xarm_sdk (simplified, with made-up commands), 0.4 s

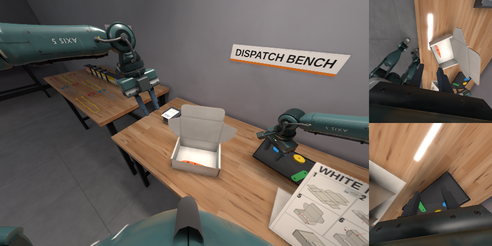R 470 -395 910, 3 -13 -99, 97 24 0, 52. L 474 127 1143, -6 -22 -97, 66 -74 13, 33. Base. Head 1 40. Camera 114 2 1385, 76 2 -64, 2 -100 0
right.set_servo_cartesian([469.7, -394.9, 909.9, 179.9, 7.6, 104.0])
right.set_gripper_position(402)
left.set_servo_cartesian([474.0, 126.7, 1143.0, 172.5, 11.1, 40.6])
left.set_gripper_position(255)
base.move(0.0, 0.0, 0.0)
head.move(1.2, 40.1)

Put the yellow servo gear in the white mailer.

right.set_servo_cartesian([489.3, -492.1, 905.3, 180.8, 11.6, 118.9])
right.set_gripper_position(472)
base.move(0.0, -0.1, 0.0)
